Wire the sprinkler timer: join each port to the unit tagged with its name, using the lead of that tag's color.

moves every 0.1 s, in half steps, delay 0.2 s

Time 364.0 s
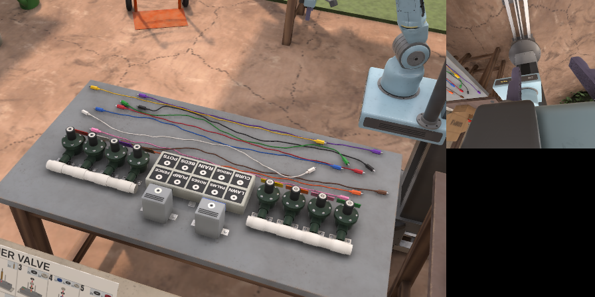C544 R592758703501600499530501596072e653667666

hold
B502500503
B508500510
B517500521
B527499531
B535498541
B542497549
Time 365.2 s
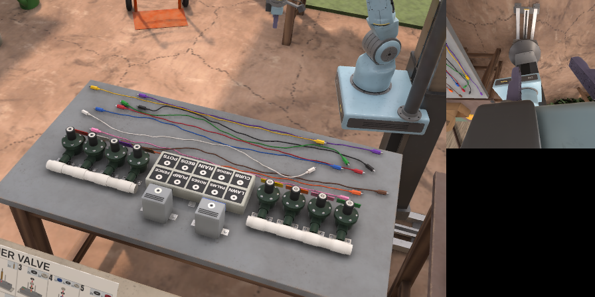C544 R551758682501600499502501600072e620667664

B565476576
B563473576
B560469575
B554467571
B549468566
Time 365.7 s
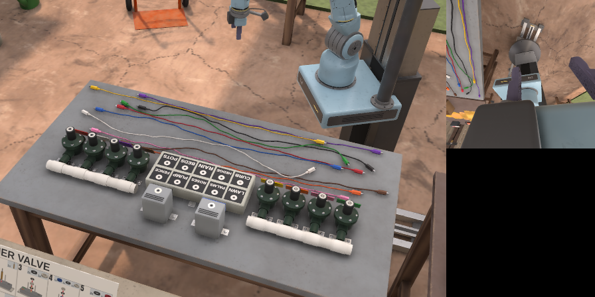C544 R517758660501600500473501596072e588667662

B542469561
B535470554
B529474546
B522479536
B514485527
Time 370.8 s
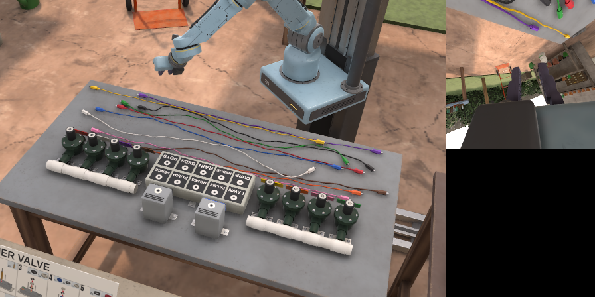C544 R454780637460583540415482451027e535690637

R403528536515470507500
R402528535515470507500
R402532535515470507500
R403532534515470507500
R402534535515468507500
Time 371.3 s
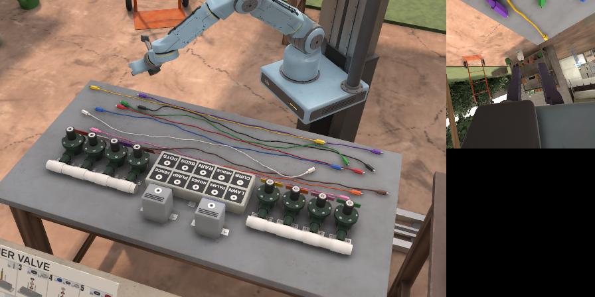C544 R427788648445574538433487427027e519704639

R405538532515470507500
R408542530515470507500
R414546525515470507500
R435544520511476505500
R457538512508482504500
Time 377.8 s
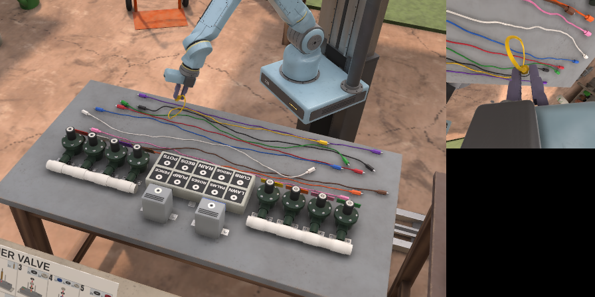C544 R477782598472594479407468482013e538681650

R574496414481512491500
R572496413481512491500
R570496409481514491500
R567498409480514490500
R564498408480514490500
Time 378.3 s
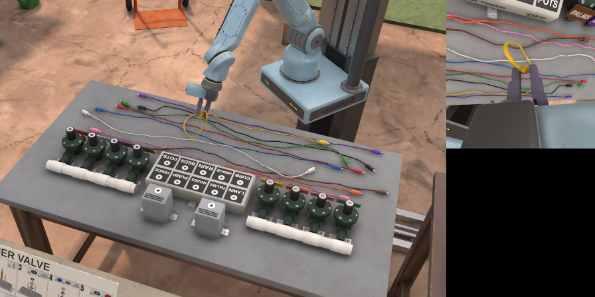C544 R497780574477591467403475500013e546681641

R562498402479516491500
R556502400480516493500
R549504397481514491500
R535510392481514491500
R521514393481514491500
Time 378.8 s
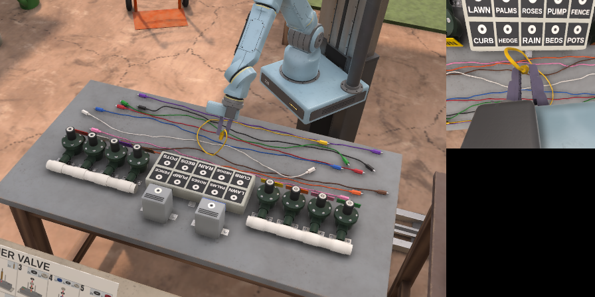C544 R514780548479586453403485517013e554686627

R515522395481512491500
R509530404484510495500
R507538415486510495500
R508544430492506496500
R505544446494504499500
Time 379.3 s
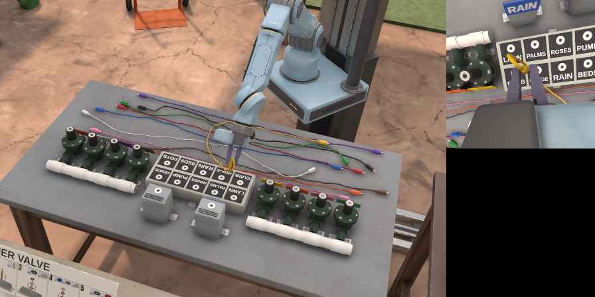C544 R519786520479579443405496530013e556701610

R504540462497502500500
R504522482
R499508496
hold
hold
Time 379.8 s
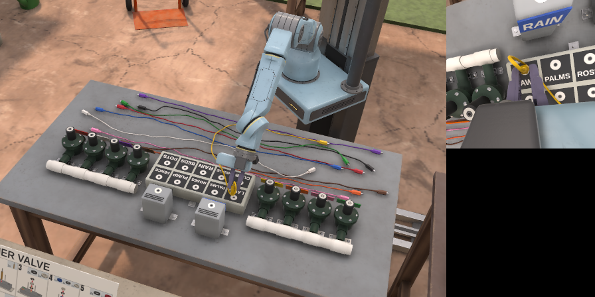C544 R520796509479578441406499533013e556710602

R501502502
R501506502
R503508500
R506510501
R506510501
R503510500
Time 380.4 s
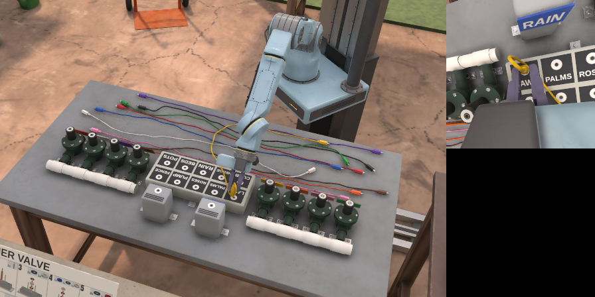C544 R520797509479578441406499533013e557711602

R500512500
R500512500
R500512500
R500516500
R500522500
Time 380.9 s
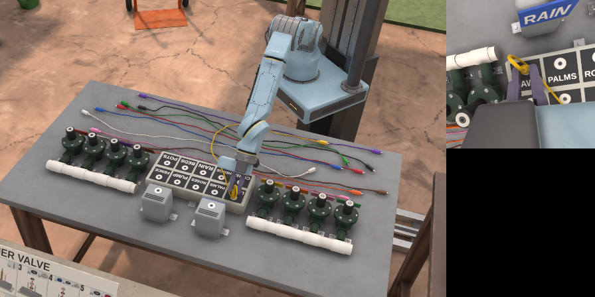C544 R521799510478578441406499533013e557712601

R500526500
R500532500
R499502498502500499500
hold
hold
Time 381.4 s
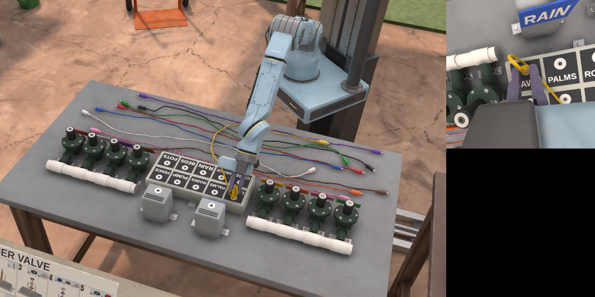C544 R521800510478577440406498533014e557712601

hold
hold
hold
R499498498500500500500
R499502498
R499506498
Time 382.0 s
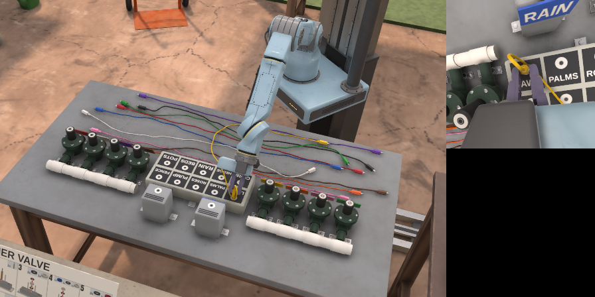C544 R521800510479578441406499533013e556712601

R499512498
R499514498
R499512498
hold
R500510500
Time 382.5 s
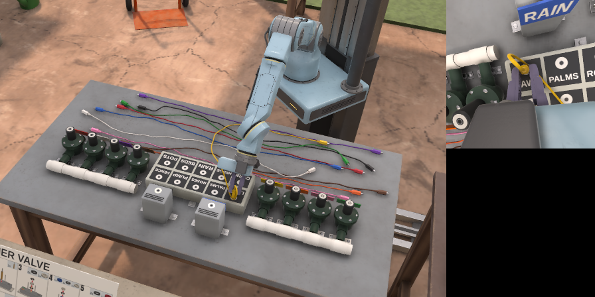C544 R521800510478577441406499533013e556712601

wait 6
R497510500
R498510501
R500510503
R501510502
R502510499
hold
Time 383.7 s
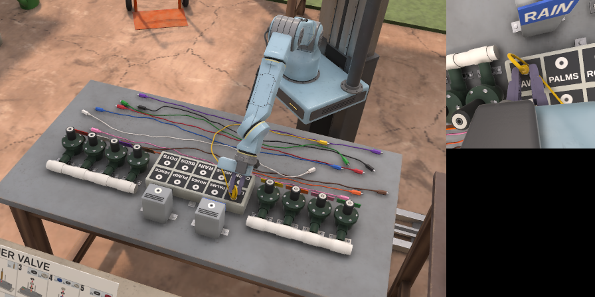C544 R521800510478577440406499533013e556712601

hold
R502510499
R502510496
R499510496
hold
R498510497
R496510495
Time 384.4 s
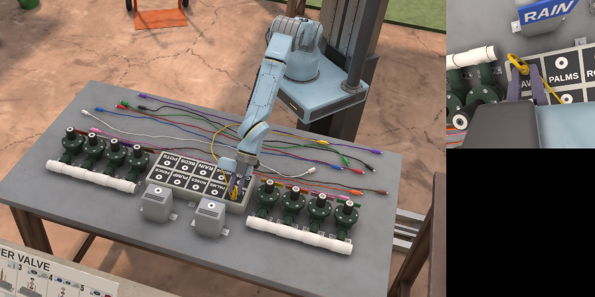C544 R521800510478578441406499533013e557713601

R496510498
R496510501
hold
R495508504
R496510505
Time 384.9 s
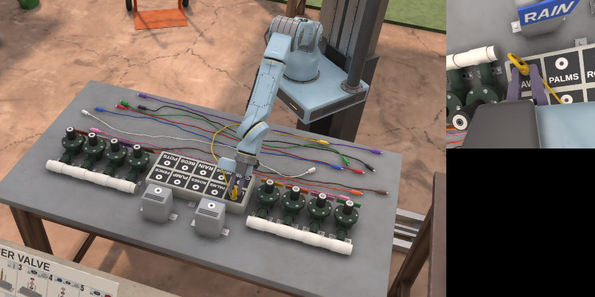C544 R521800509479577440406499533013e556713601

R498510507
hold
R499510508
R500510510
R501510509
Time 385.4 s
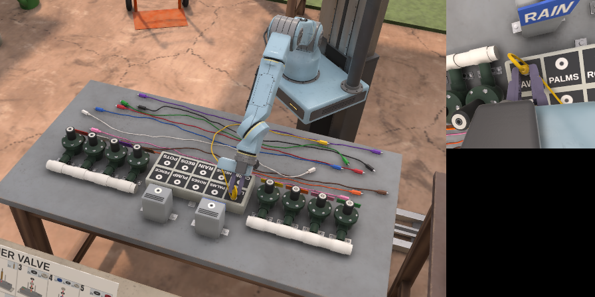C544 R521800510479577440405499533013e556712602

R503510508
R504510505
R504510502
R504510499
R506510498
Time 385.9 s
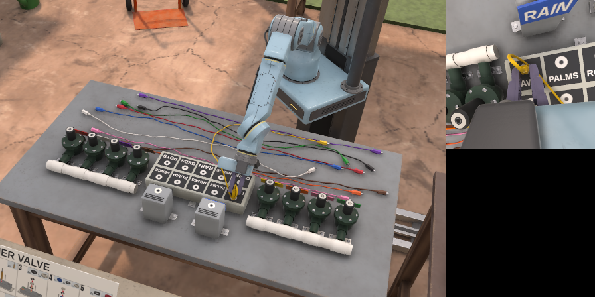C544 R521800510478577440406499533013e557712601

R505510496
R505510494
R506510491
R503510490
hold
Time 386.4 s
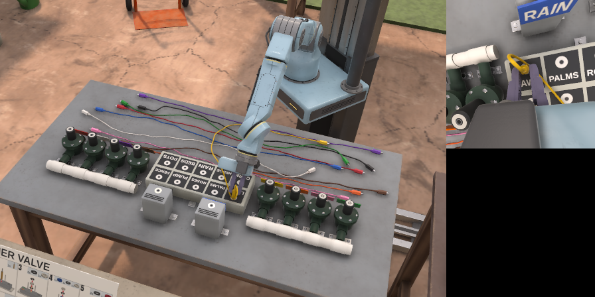C544 R521800510478578441406498534014e558713601

R504510499499500498500
hold
R504508499500502497500
R503510500
R503510500502502499500
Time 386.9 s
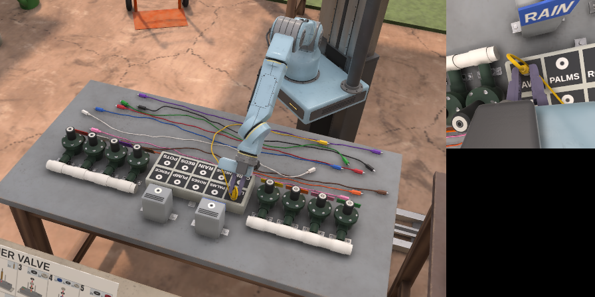C544 R521800509477577440406498534013e558713600

hold
R501510502
hold
R505510504
R506510505
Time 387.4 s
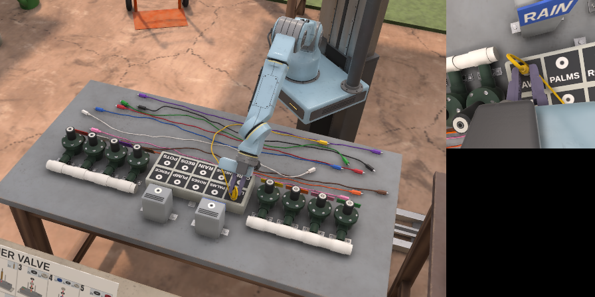C544 R521800509476577441406498535013e558713600

R507510502
hold
R506512501
R506510498
hold
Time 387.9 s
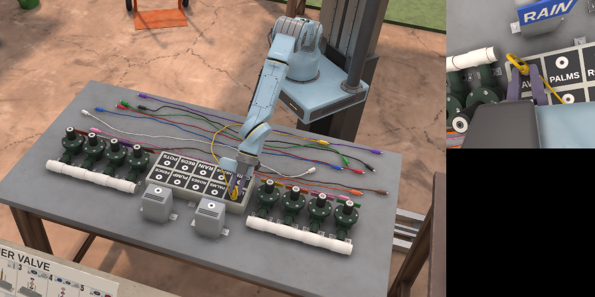C544 R521800509476577441406498535013e559712600

R503510498
R502510496
hold
R501510494
R498510494
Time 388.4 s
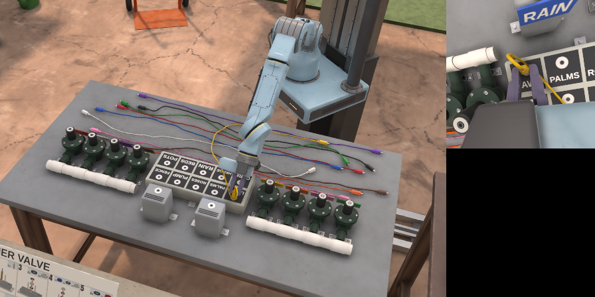C544 R521800509476577441407498536013e559713600

R496510495
R496510498
R494510499
R492510499
R491508501
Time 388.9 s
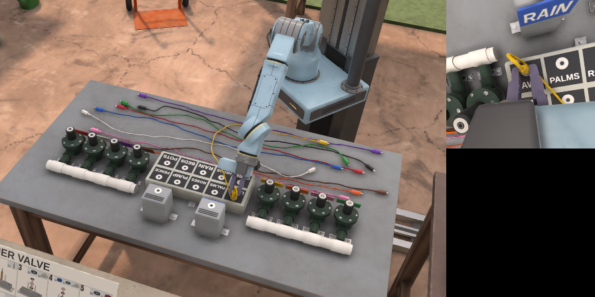C544 R521800509477577441406499535013e558713600

R490508503
R488510507
hold
R487508509
R487510512
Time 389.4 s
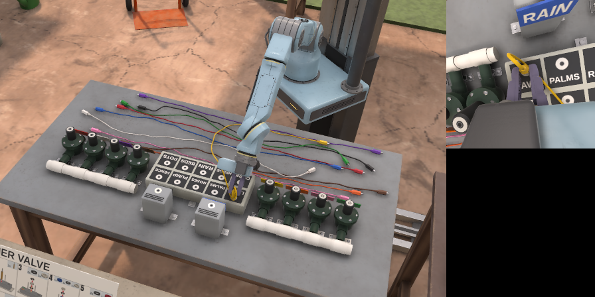C544 R521800509478577440406500535013e556713601

R490510510
R493510508504500502500
R496510505506496501500
R497510502
R498512501503498500500
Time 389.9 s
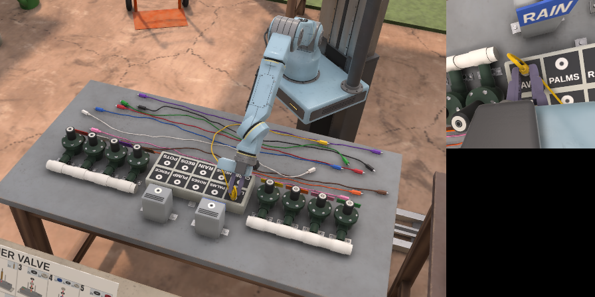C544 R521800509479577440405500533013e555713602

R500512500503496500500
R502510499
hold
R504510499
R513510501500498500500
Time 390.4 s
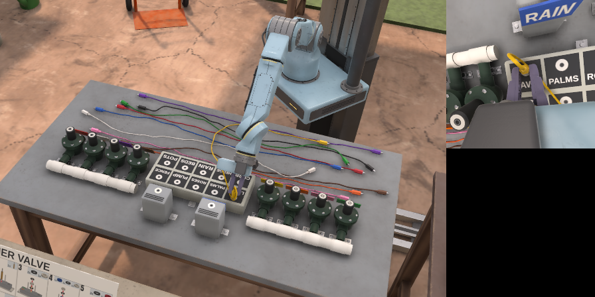C544 R521800509480578440405499531013e555713602

R514510499
hold
R506510498502500496500
R504510499
R503510498502502496500
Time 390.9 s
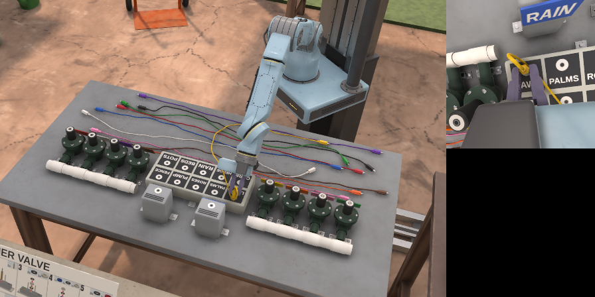C544 R521800509479577440405498531013e556713601

R503510498
R504510499
R506510498
R508510497
R511510495
R512510493
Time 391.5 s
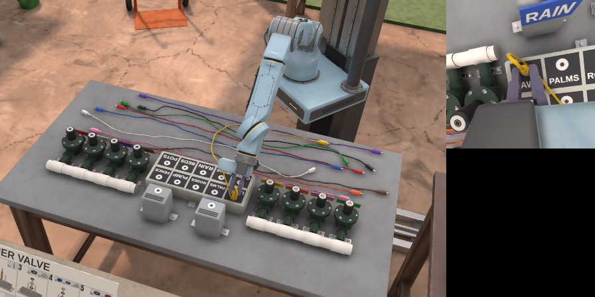C544 R521801509478577440405498532013e556713601

R514510492
R516510491
R517510490
R511510495499500496500
R506510501499502496500
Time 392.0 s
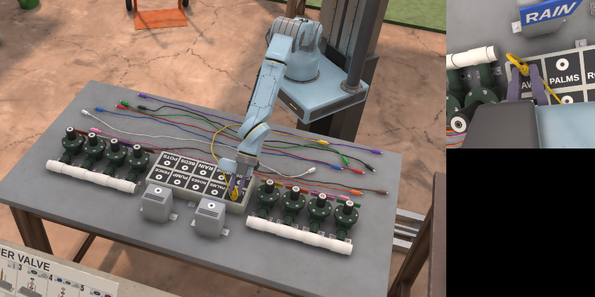C544 R521801509477577441405497532014e558713600

R504508502501504494500
R504510502502504496500
hold
R503510500
hold
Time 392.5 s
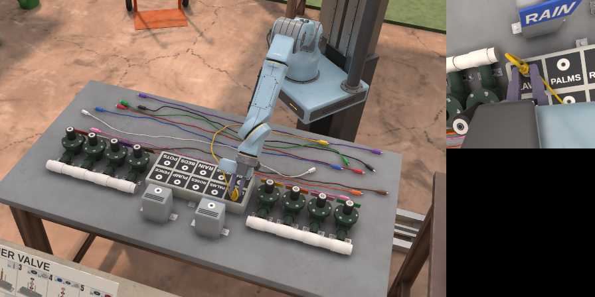C544 R521801509476577441406498535014e558713600

hold
R503510500
hold
R500510500
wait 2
R500508500
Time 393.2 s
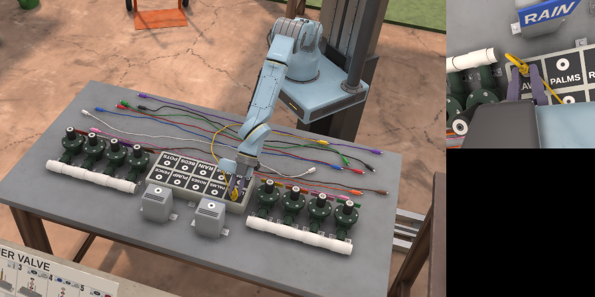C544 R521801509477577441406498535013e558713600

R499508508
R498508511
R501510509
hold
R501510509
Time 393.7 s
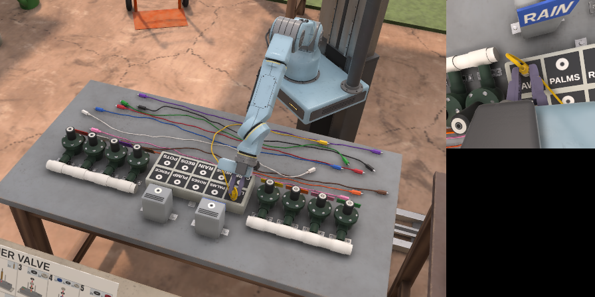C544 R521801509477577440406499534013e557713601

R503510508
R505510506
hold
R504512505
R505512504
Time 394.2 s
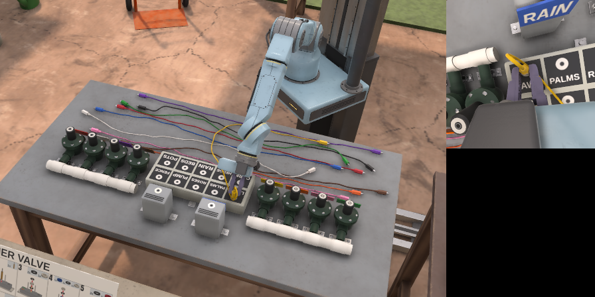C544 R521801509476576440406498535013e558713601

R506510501
R504512499
R503510498
R505510496
R502510493
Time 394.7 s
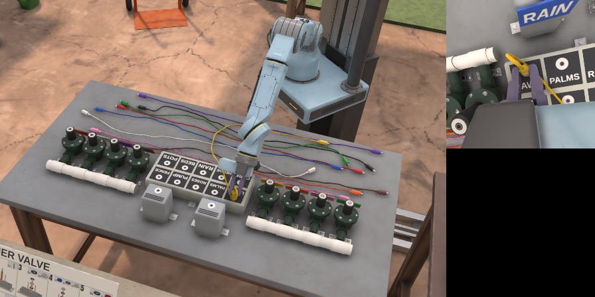C544 R521801509476577441406498535013e558713600

R501510492
R500510490
R500510490
R499508491
R500508497
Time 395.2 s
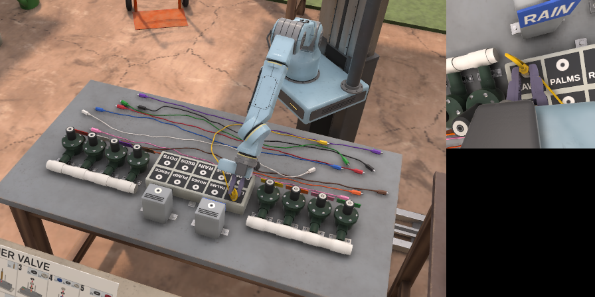C544 R521801508477578442406498535013e558714600

R500508500499500498500
R500508500500502500500
R500510500502504499500
hold
R497510500
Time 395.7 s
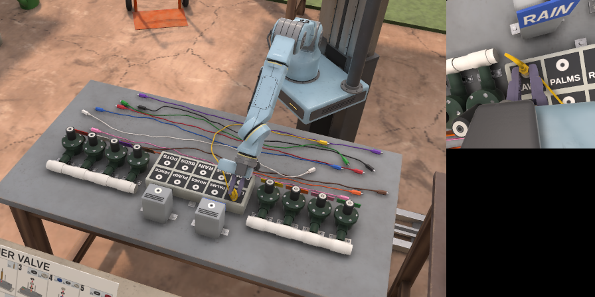C544 R521801508476577442407498537013e559714599

R494510499
R492510499
R492510499
R489508498
R484510499
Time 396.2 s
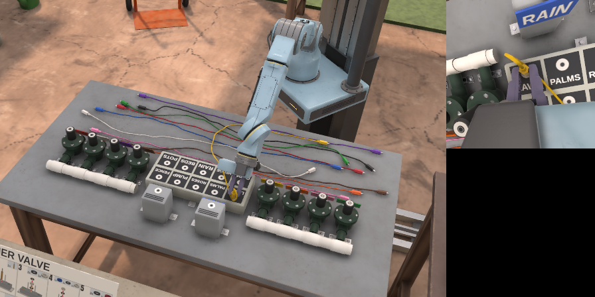C544 R520801508476578442407499537013e558714599

R483510500
R487508502
R490510503
R494510505
R496510505
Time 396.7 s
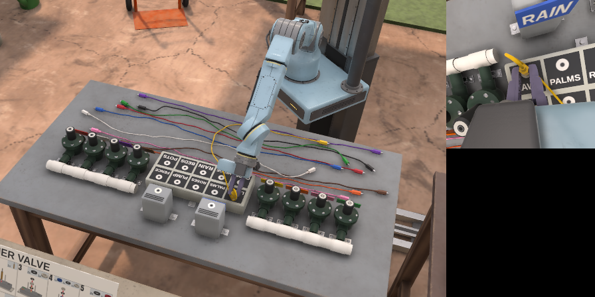C544 R520801508477578441407500536013e557714600

R499510506501500502500
R501510504
R502510503
hold
R503510500504498499500
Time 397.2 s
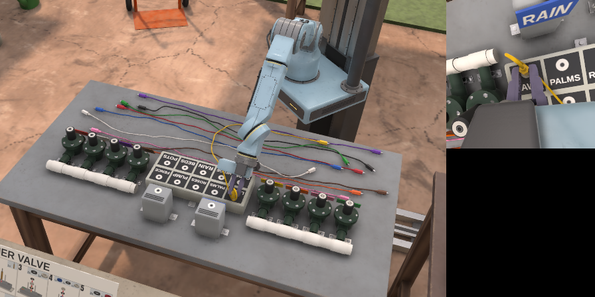C544 R520801508476577441407499536013e558714600

R501510502
R501510504
hold
R500508507
R499510508
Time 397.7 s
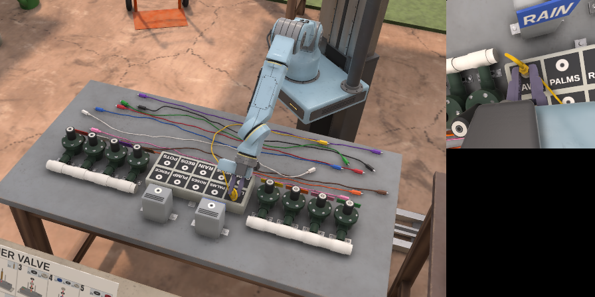C544 R521801508476577441406498535013e558714600

R498510511
R498510514
R498510514
R497510512
R497510512
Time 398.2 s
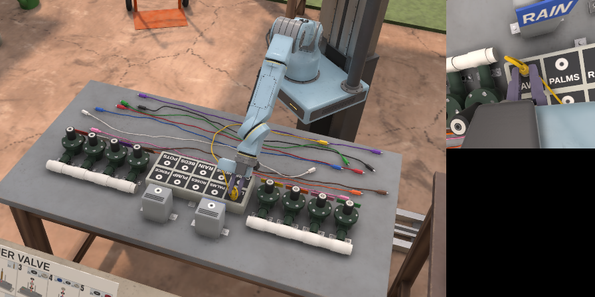C544 R521801509477577440406499535012e557713601

R495510511
R495510511
hold
hold
R495512511
